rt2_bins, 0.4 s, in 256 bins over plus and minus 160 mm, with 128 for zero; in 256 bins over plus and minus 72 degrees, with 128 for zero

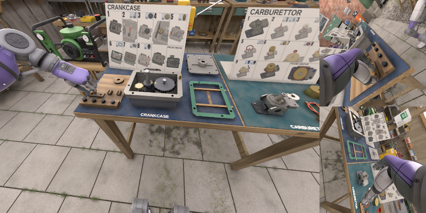R 348 -386 242, 27 -32 -91, 76 65 0, 96, tips 15 -12 123, 21 106 124, 4 106 125, -13 107 122. L 494 358 27, 21 -1 -98, -4 100 -2, 10, tips 15 -29 124, 15 -64 125, 6 -44 75, -10 -40 66. Base. Camera 186 10 352, 63 8 -77, 13 -99 0

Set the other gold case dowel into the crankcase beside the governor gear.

0 128 128 128 128 128 128 0 128 128 128 128 128 128 128 128 128 128 128 128 128 128 128 128 128 128 251 128 123 128 129 133 128 128 128 128 128 128 128 128 128 128
